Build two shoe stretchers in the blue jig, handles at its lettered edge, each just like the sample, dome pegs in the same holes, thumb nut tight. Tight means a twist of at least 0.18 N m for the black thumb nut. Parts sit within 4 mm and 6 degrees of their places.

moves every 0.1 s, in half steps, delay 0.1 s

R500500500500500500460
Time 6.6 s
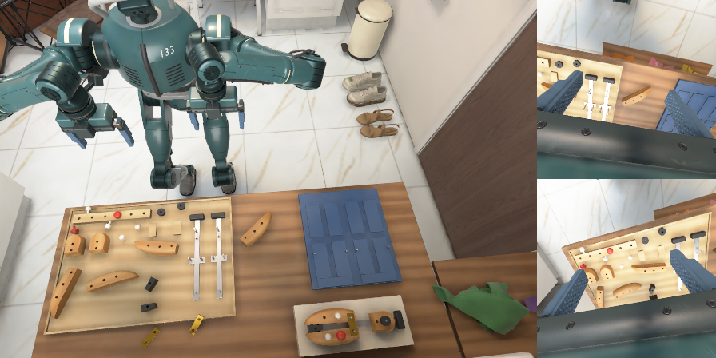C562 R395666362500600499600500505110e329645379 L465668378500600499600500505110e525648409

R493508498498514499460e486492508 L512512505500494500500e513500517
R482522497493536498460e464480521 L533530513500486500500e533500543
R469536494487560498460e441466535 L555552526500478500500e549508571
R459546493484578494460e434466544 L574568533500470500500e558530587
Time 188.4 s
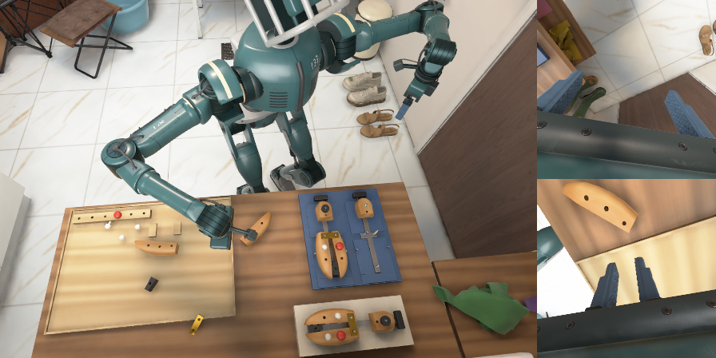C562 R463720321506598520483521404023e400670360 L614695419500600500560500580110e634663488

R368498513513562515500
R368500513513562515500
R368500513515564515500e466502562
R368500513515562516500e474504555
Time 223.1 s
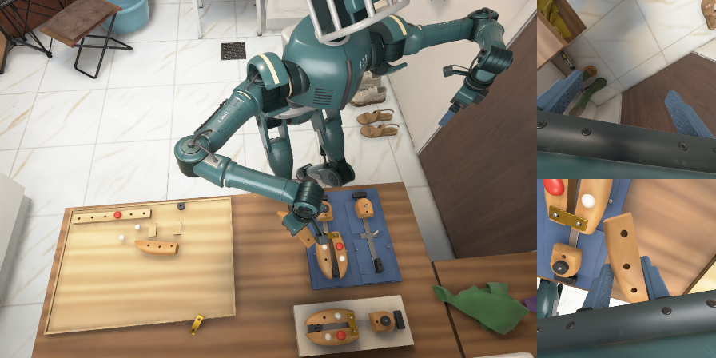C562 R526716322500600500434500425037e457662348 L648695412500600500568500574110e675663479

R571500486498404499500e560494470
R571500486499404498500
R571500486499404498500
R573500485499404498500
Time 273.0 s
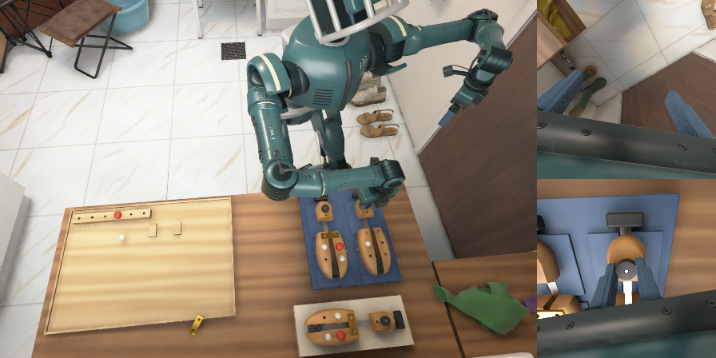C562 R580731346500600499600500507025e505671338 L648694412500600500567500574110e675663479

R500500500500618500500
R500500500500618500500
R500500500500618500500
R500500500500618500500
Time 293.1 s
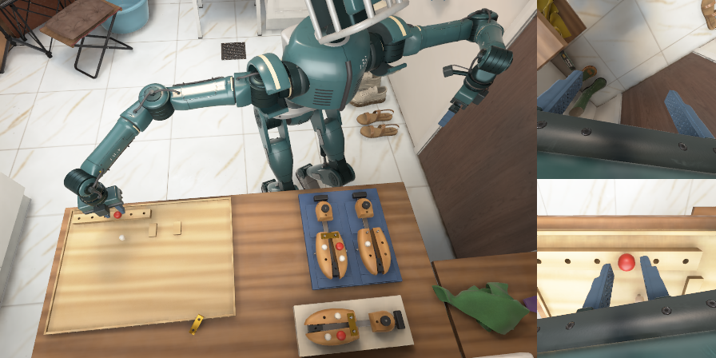C562 R375738342500600500595500531036e418672402 L648695412500600500568500574110e675663479

hold
R500502500
hold
R500500500500500500464
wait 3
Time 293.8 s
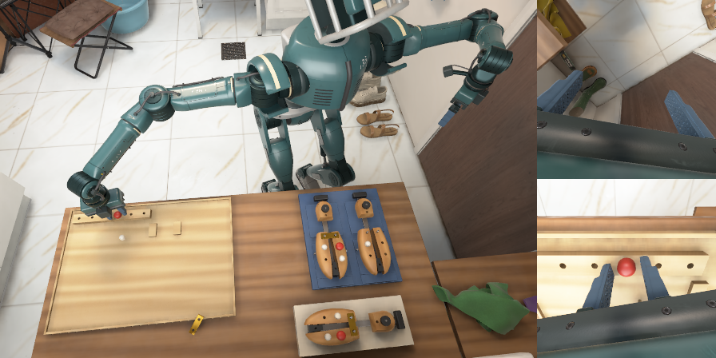C562 R375740341500600500595500531036e419672402 L648695412500600500568500574110e675663479

hold
hold
hold
hold
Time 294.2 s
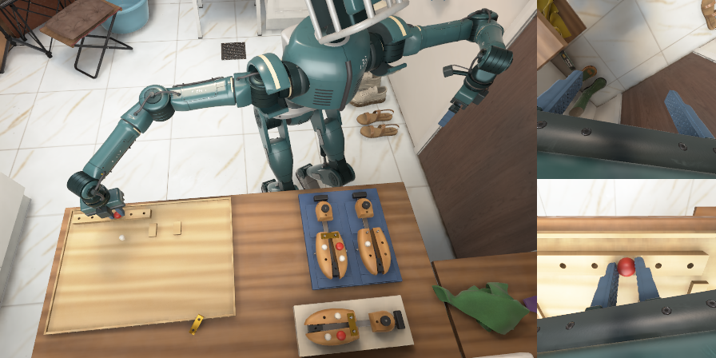C562 R375740341500600500595500531023e419672402 L648695412500600500568500574110e675663479

R500484500
R500454500
R501434502
R500430500e502492508
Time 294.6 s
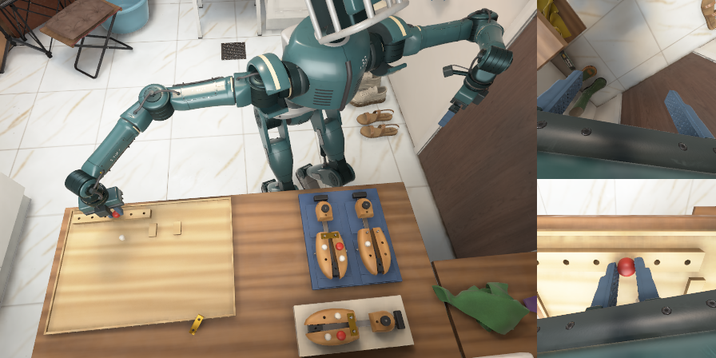C562 R375734341500600499595500531022e418671403 L648694412500600500568500574110e675663479

R500446500e498496501
hold
R500494500
hold
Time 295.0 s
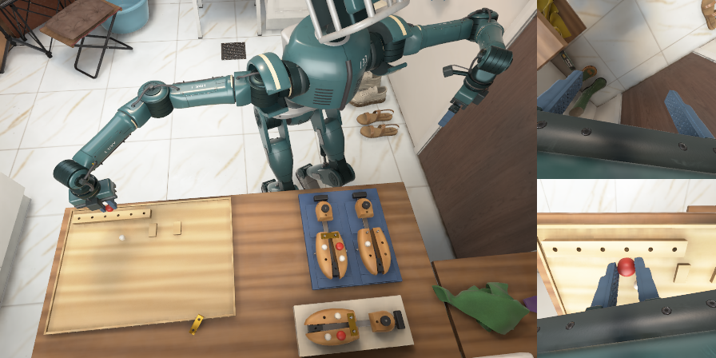C562 R375725342500600500595500531022e418670404 L648695412500600500568500574110e675663479

hold
R514472498500496500500
R534448495500488500500
R573454492500476500500
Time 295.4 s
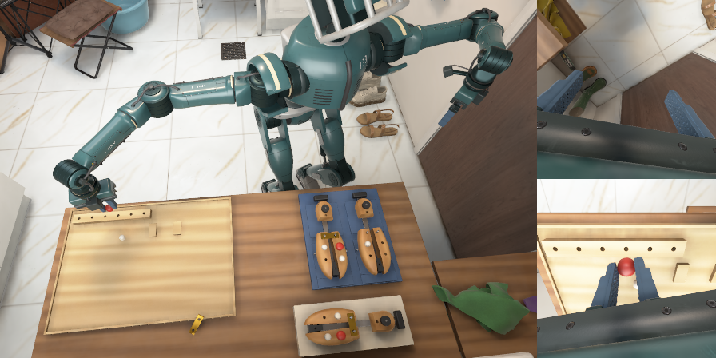C562 R377721341500600499594500533022e418669405 L648694412500600500568500574110e675663479

R610478485502466499500e494504537
R630494484502458499500e499508532
R634498482501456498500e499506519
R635502484501456498500e500502506
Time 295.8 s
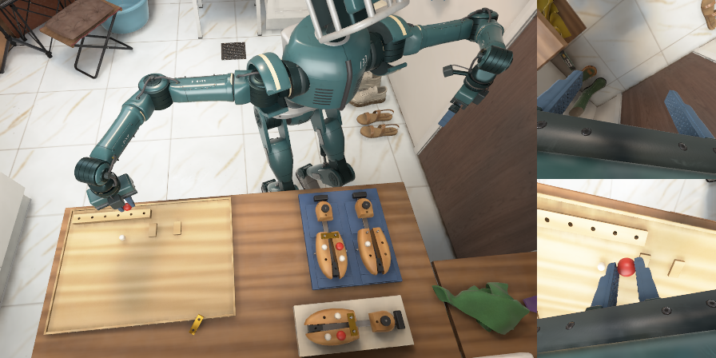C562 R399716339499600500583501556022e417669412 L648695412500600500568500574110e675663479

R636502482501458498500e500502494
R636502482501458498500e499500482
R636502482501456498500e502500470
R636502482501456498500e502500458
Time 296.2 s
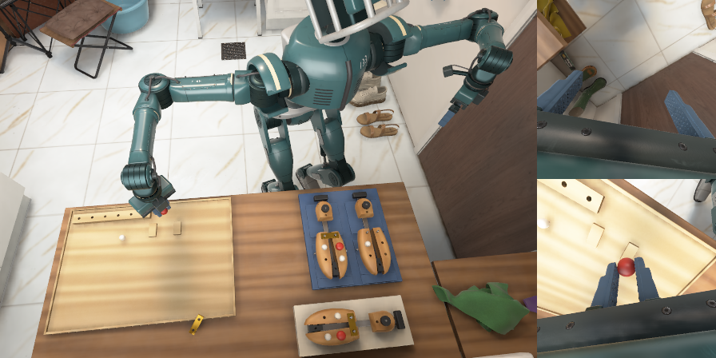C562 R427716335499600500563501578022e418669408 L648694412500600500568500574110e675663479

R636502482499456498500e505500446
R636502482499456498500e511500437
R634502482501456498500e516500425
R634502482501458498500
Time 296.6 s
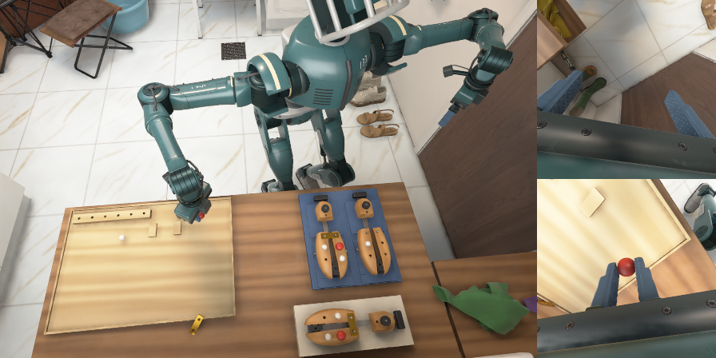C562 R455717332499600500535501594022e420669395 L648695412500600500568500574110e675663479

R635500484499458498500
R635500484499458498500
R632502483501458498500
R632502483501456498500
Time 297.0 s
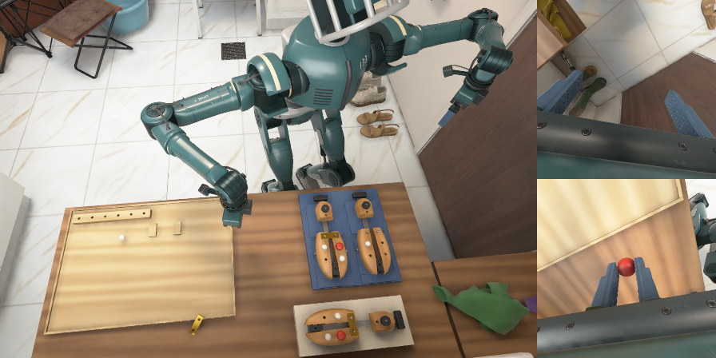C562 R483717329499600500505500600022e429669375 L648694412500600500568500574110e675663479

R632500483500456500500e573498400
R632500483500458500500e585494405 Le499496502
R634502482499458498500e593494411
R632500481499458498500e604500418
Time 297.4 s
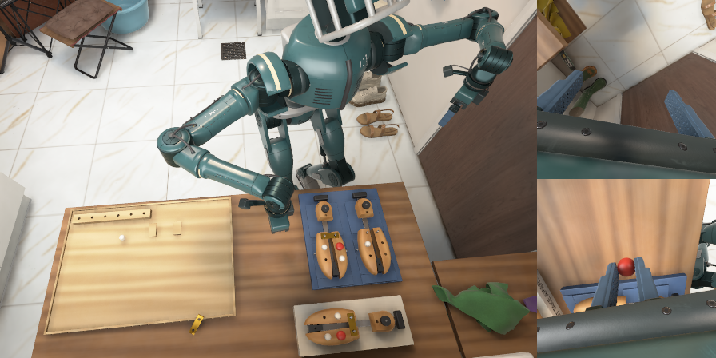C562 R511717325499600501474499597022e446669355 L648695412500600500567500574110e675662479

R632500483499458498500e609498429
R632502483499458498500e615498438
R632500483498456499500e619496449 Le501506498
R632500483498456499500
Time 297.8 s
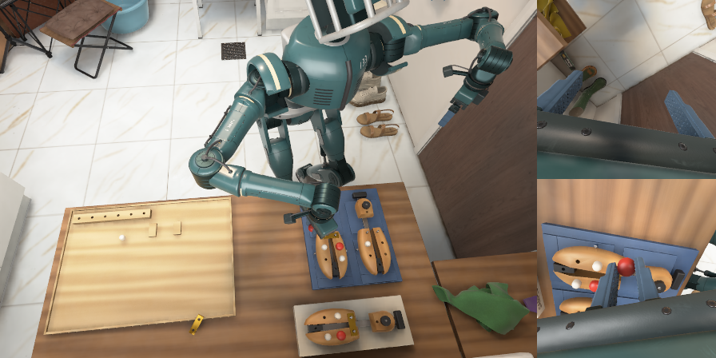C562 R539717322499600501446499584022e470668341 L648694412500600500568500574110e675662479

R632502481499458498500
R634500481499458498500
R632502481499458498500
R630510482499458498500
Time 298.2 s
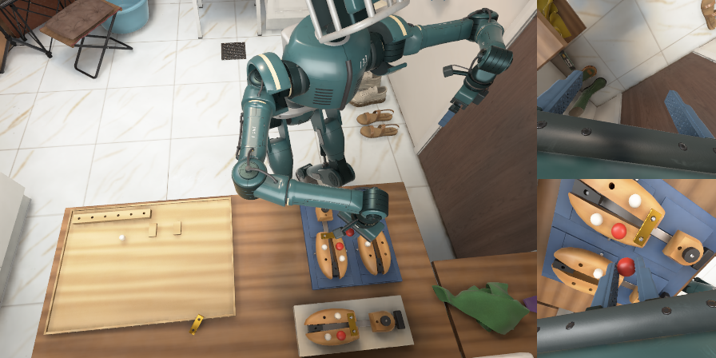C562 R567717319499600501423499563022e498668337 L648694412500600500568500574110e675663479

R622524482498460499500
R584544487498472499500
R541554492498486499500
R511540495
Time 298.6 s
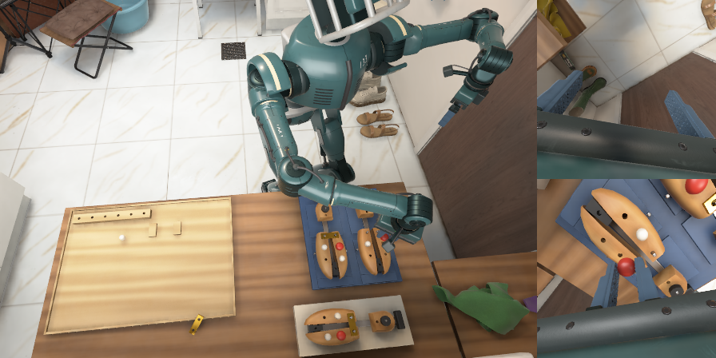C562 R588723316499600500410499543022e518671341 L648695412500600500568500574110e675663479

R501516498
R499502498
hold
hold
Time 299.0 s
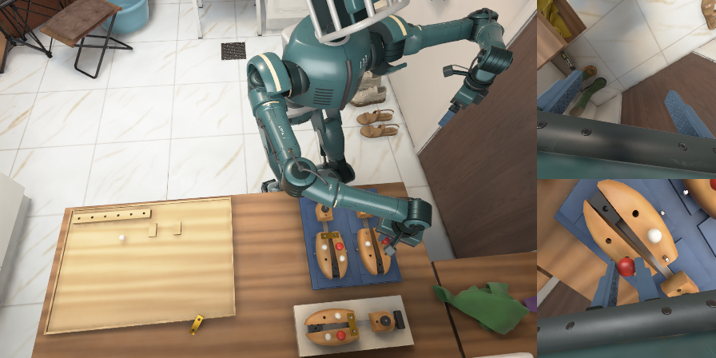C562 R589727316500600500409500542022e518672341 L648694412500600500568500574110e675663479

R498506501
R498512501500498500500
R499516502
R501516502
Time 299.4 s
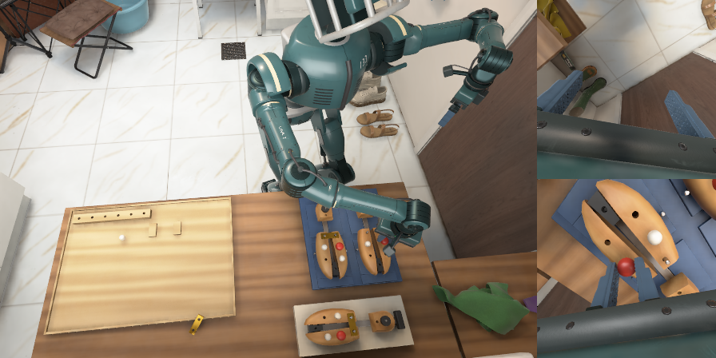C562 R589729316500600500409500542022e518673341 L648695412500600500568500574110e675663479

R501520502
R501526502500500500500
R501518502
hold
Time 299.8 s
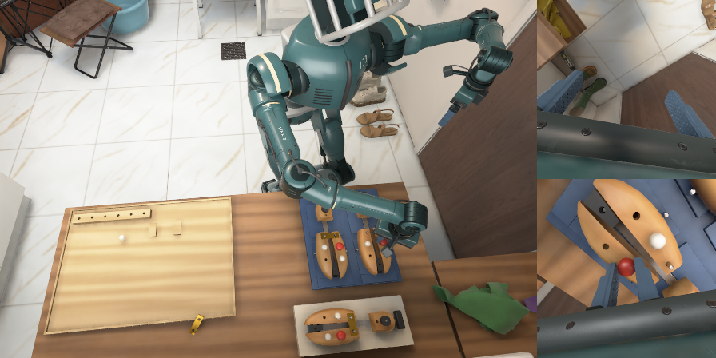C562 R589731316500600499409500542022e518675341 L648694412500600500568500574110e675663479

hold
R500512500500500500515
R500512500500500500508
R500508500
hold
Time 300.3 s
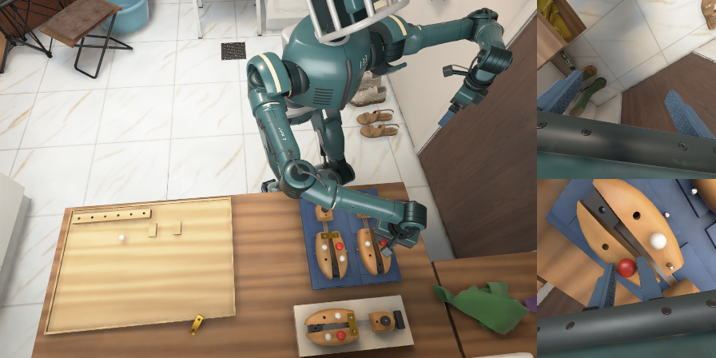C562 R589732316500600499409500542030e518675341 L648695412500600500568500574110e675663479

R498500501
R498474501
R490444501500504500500
R452434501500514500503
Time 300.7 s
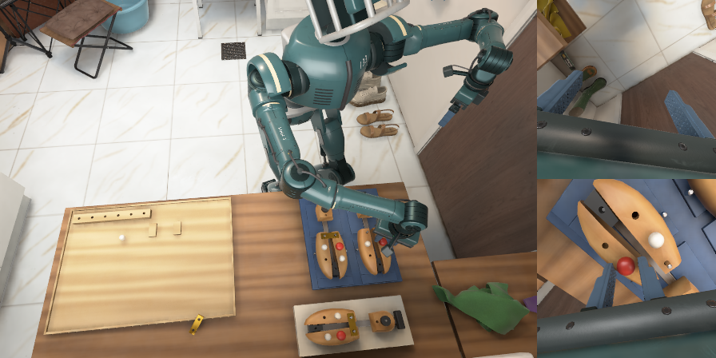C562 R588727316500600499409500542030e517672341 L648695412500600500568500574110e675663479

R409452501500524500503
R378476504502530499503
R368490504502534499496
R364498505502536501500
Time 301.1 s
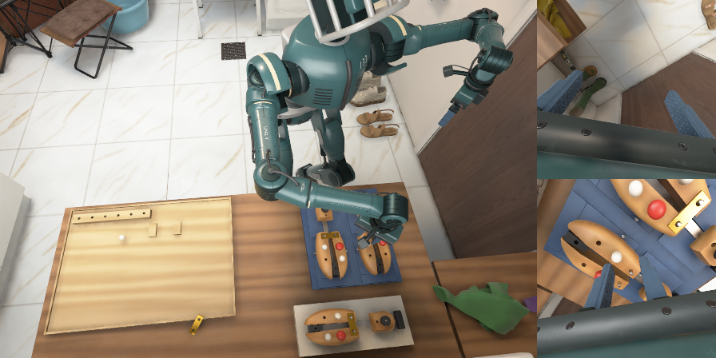C562 R566720317500600499420501559033e493670337 L648694412500600500568500574110e675663479

R364500505501536502500
R364500505501536502500
R364500505500536500500
R364500505502534499500e381496549
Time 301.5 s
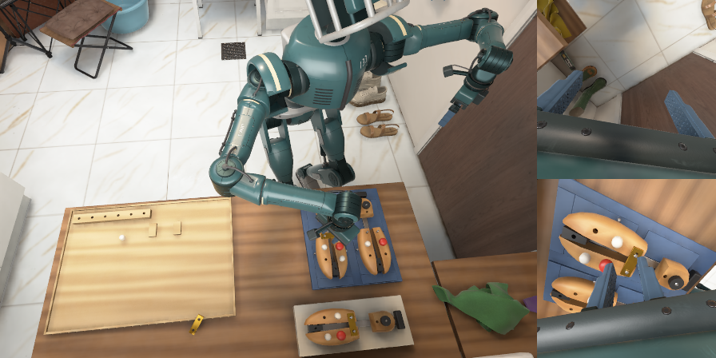C562 R538720318500600499437501578029e467670343 L648695412500600500568500574110e675663479

R364500505502534501500e387494557
R364500505502536501500e396496565
R364500505501536502500
R364500505501536502500
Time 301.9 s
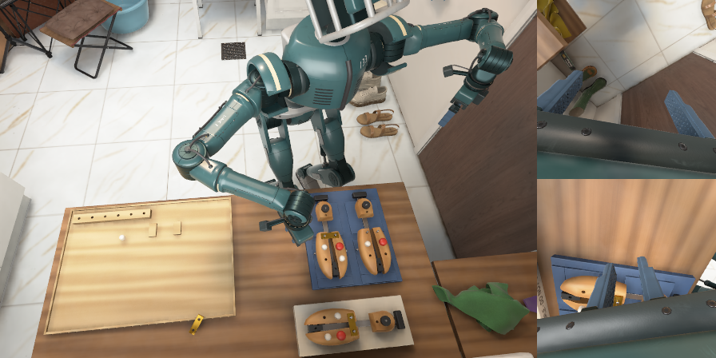C562 R510720319500600499459501591029e444669356 L648695412500600500568500574110e675663479

R366500505501534502500
R366500505500534500500
R366500505500534500500
R366500505501536502500
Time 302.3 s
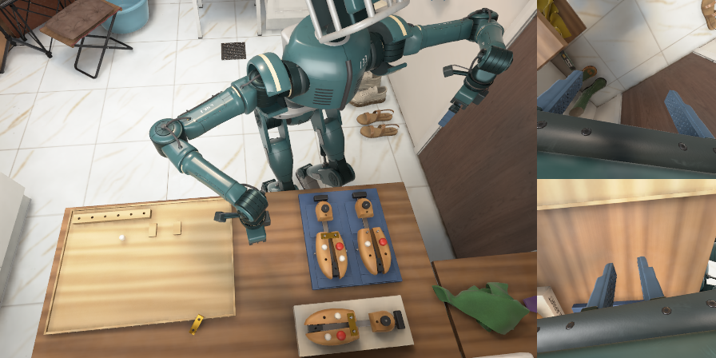C562 R482720320500600500483501599029e429669374 L648694412500600500568500574110e675663479

R366498505501534502500
R366498505500534500500
R366500505500534500500e473500564
R366500505501536502500e480502554
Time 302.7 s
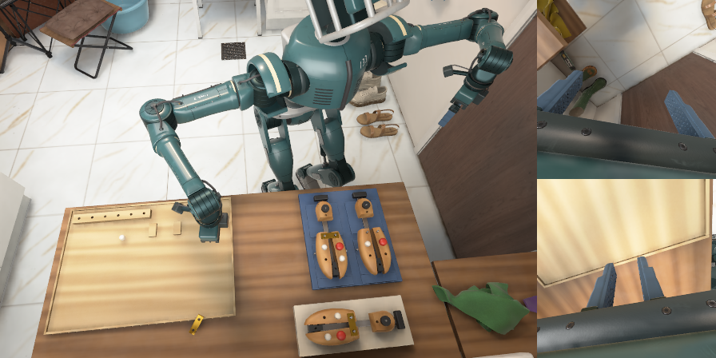C562 R454720320501600500508500600029e422669389 L648695412500600500568500574110e675663479

R366500505501536502500e483504542
R364500505501534502500e489502534
R364500505501534502500
R366500505499534502500
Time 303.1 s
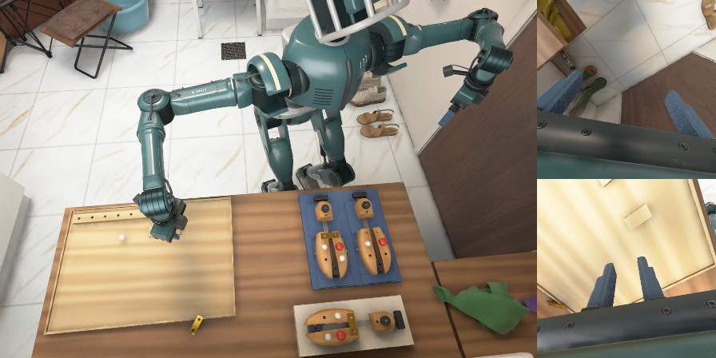C562 R426720321500600500533499594029e420669396 L648694412500600500568500574110e675663479

R368498504499534502500
R366498505501536502500
R368504504500536500500
R376524502498532501500
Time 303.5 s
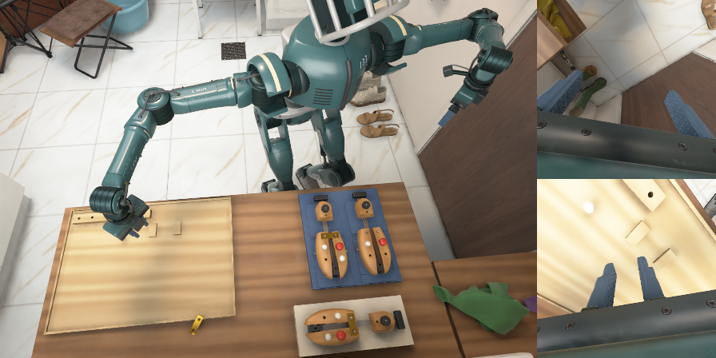C562 R398720322501600501556499583029e420668394 L648695412500600500568500574110e675663479

R390546502499528502500
R430562501501518504500
R468564499
R491542498499502502500
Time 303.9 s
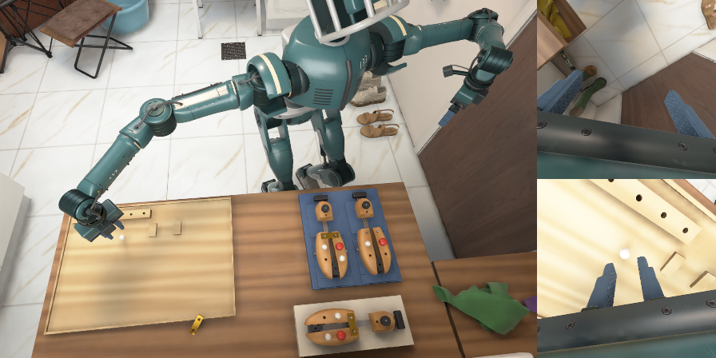C562 R382732323500600501567499575029e423669385 L648694412500600500568500574110e675663479

hold
hold
R501500498
R501504498
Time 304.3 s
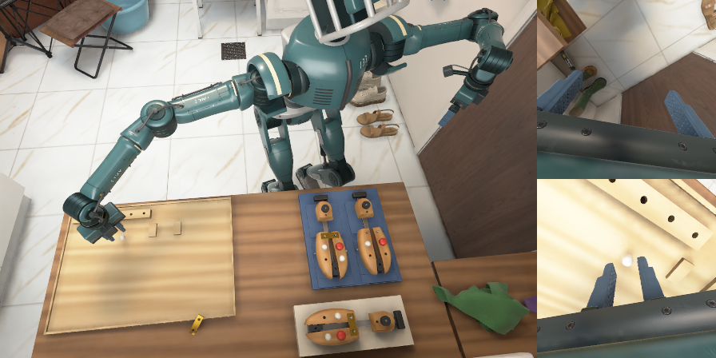C562 R382734323500600500567500574029e423669385 L648695412500600500568500574110e675663479

R503516497
R506528498
R506534498
R504530499
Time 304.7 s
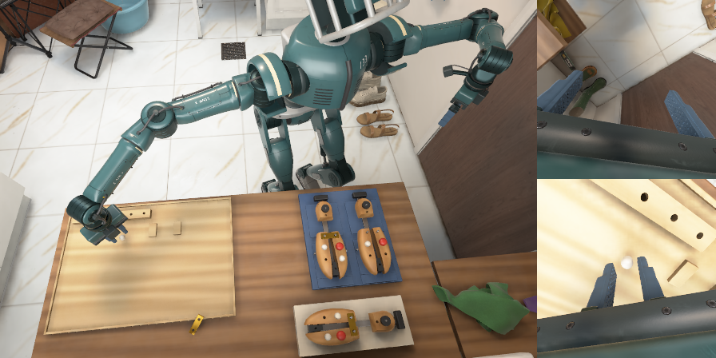C562 R383738323500600500567500574029e424670384 L648694412500600500568500574110e675663479

R500520500
hold
R500502500
hold
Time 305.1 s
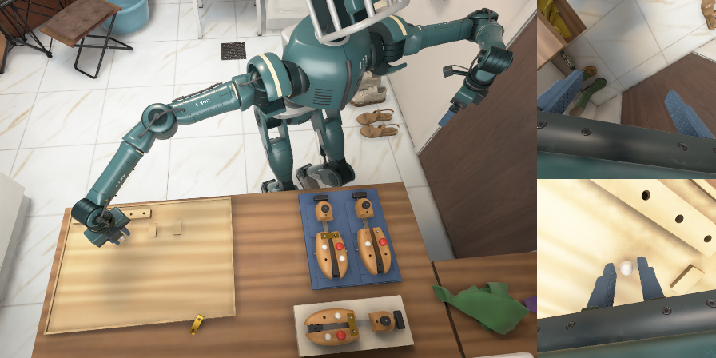C562 R383741322500600500567500574029e424670383 L648694412500600500568500574110e675663479

R500500500500500500470
hold
hold
hold
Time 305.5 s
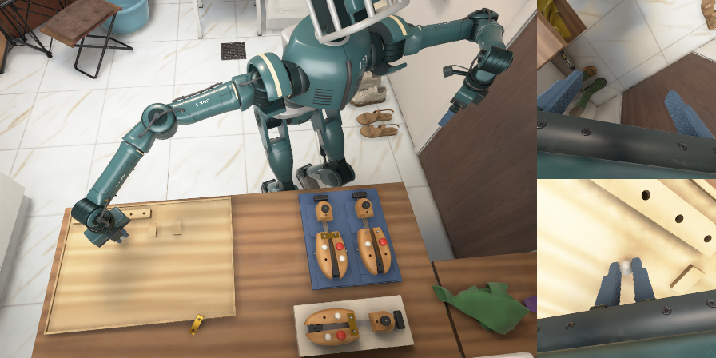C562 R383741323500600500567500574016e424670383 L648695412500600500568500574110e675663479

hold
hold
R500486500
R500458500
R500430500
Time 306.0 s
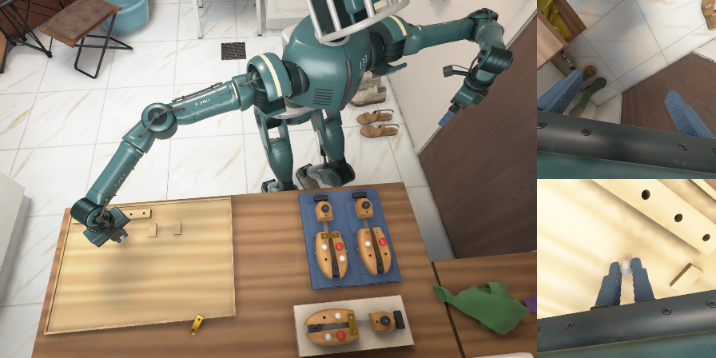C562 R383737322500600500567500574016e424670385 L648694412500600500568500574110e675663479

R502410499
R500410500e497500505
R500422500
R502450499
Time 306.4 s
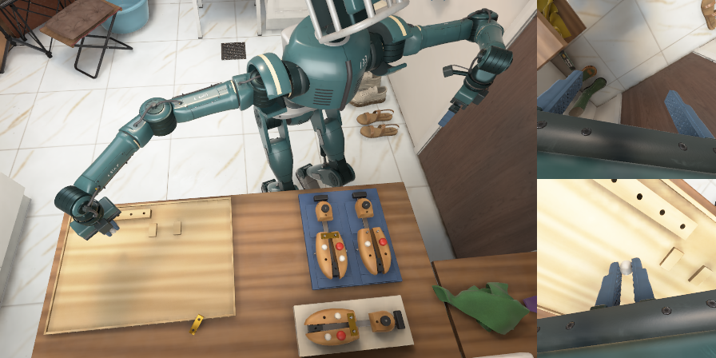C562 R383720323500600500567500574016e423669386 L648695412500600500567500574110e675664479

R502476499
hold
hold
hold
R516500512
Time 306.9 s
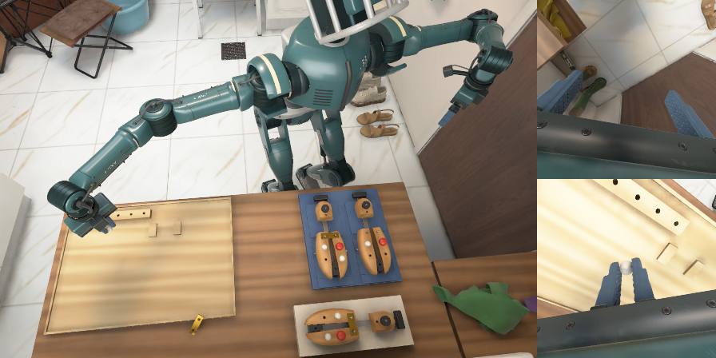C562 R383717323500600500567500574016e423669386 L648694412500600500568500574110e675663478

R532500524e481504551 Le502500499
R538500533
R535502527
R522502519
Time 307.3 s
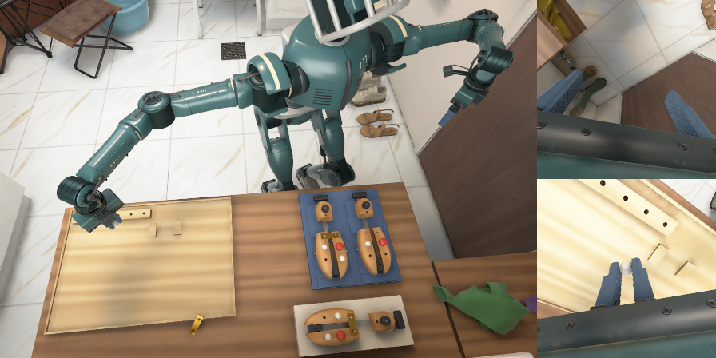C562 R389717327499600500567501574016e420669397 L648695412500600500568500574110e675663478

hold
hold
hold
hold
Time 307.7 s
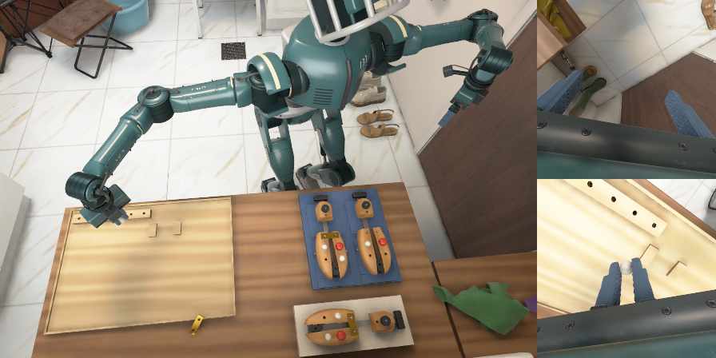C562 R391717329500600500567500574016e419669398 L648695412500600500568500574110e675663478

B500499501
B498497508
B494492520
B490485535
B487479549
